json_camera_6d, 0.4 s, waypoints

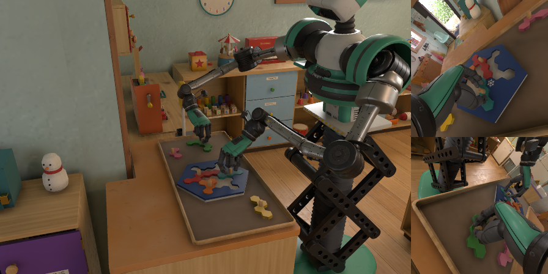R -10 9 1542, 0 91 42, 67 31 -67, 7, tips 15 34 124, 24 53 125, 7 59 125, -10 40 66, -22 39 59. L 91 115 1294, -2 91 41, 93 -13 34, 27, tips 15 -26 125, 24 -67 126, 6 -68 126, -10 -41 65, -22 -39 59. Base. Camera 1485, -2 -90 -43
{"right": {"position": [-0.010, 0.009, 1.542], "rotation": [0.740, -0.286, 0.609, 0.672, 0.309, -0.673], "gripper": 0.007, "thumb": [0.015, 0.034, 0.124], "index": [0.024, 0.053, 0.125], "middle": [0.007, 0.059, 0.125], "ring": [-0.010, 0.040, 0.066], "little": [-0.022, 0.039, 0.059]}, "left": {"position": [0.091, 0.115, 1.294], "rotation": [-0.358, -0.392, 0.847, 0.933, -0.127, 0.335], "gripper": 0.027, "thumb": [0.015, -0.026, 0.125], "index": [0.024, -0.067, 0.126], "middle": [0.006, -0.068, 0.126], "ring": [-0.010, -0.041, 0.065], "little": [-0.022, -0.039, 0.059]}, "base": [0.000, 0.000, 0.000]}

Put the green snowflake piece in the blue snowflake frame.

{"right": {"position": [-0.010, 0.006, 1.541], "rotation": [0.740, -0.286, 0.609, 0.672, 0.308, -0.673], "gripper": 0.000, "thumb": [0.015, 0.039, 0.123], "index": [0.023, 0.054, 0.125], "middle": [0.006, 0.056, 0.124], "ring": [-0.010, 0.041, 0.062], "little": [-0.021, 0.039, 0.056]}, "left": {"position": [0.091, 0.114, 1.294], "rotation": [-0.358, -0.392, 0.847, 0.933, -0.127, 0.336], "gripper": 0.027, "thumb": [0.015, -0.026, 0.125], "index": [0.024, -0.068, 0.126], "middle": [0.006, -0.068, 0.126], "ring": [-0.010, -0.041, 0.065], "little": [-0.021, -0.039, 0.059]}, "base": [0.000, 0.000, 0.000]}
